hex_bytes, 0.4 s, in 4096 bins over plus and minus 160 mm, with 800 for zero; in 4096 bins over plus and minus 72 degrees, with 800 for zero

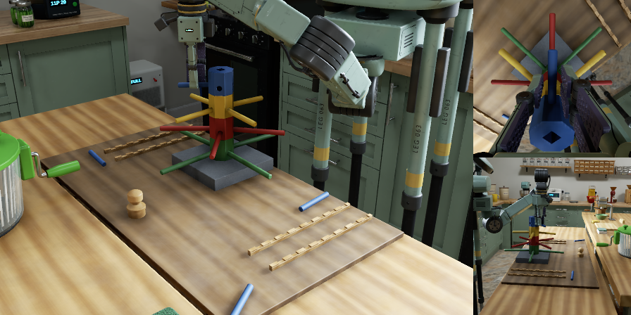R -100 381 1242, 0 100 0, 11 0 99, 23. Base. Camera 621, 0 43 90, 100 1 0

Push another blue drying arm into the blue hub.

8277086CF8007FF7D5CEA800800800
